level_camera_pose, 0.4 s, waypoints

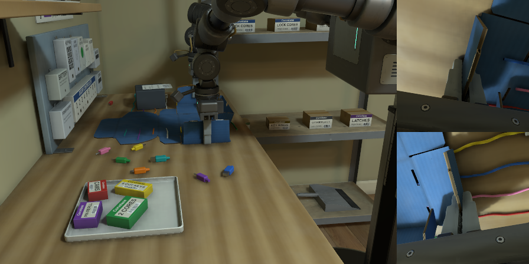R -20 313 1319, -7 99 -11, -10 10 99, 2. L 17 356 953, 0 100 1, -10 -1 99, 5. Base. Camera 371, -1 33 94, 100 2 0
R495578580493599489490510599002 L504589488500600501490499599005 B500500500

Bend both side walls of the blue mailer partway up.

R497571572492600495491504600000 L504578490500600502491498600000
